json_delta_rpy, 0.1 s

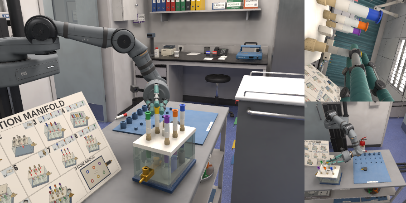R 652 36 219, 40 -92 0, 79 34 50, 18. Base. Camera 967 -698 509, -39 87 -31, 92 40 -3

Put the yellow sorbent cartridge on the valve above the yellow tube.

{"arm": {"position": {"x": -0.2, "y": 0.3, "z": 0.1}, "rotation": {"roll": 0.3, "pitch": -0.1, "yaw": 0.0}, "grip": 0.22}}
